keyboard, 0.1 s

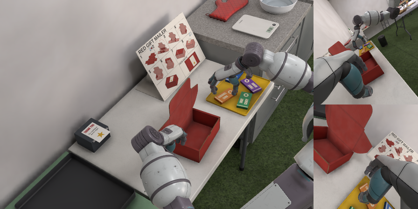R 226 1225 1336, 3 100 4, -96 2 29, 68, tips 21 14 153, 30 103 154, 6 103 154. L -17 1194 972, 9 98 15, -52 17 -84, 59, tips 21 -18 153, 30 -98 154, 6 -98 155. Base. Camera 1338, -6 69 72, 100 8 0

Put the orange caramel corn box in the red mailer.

R> d2 f4 w8 e4
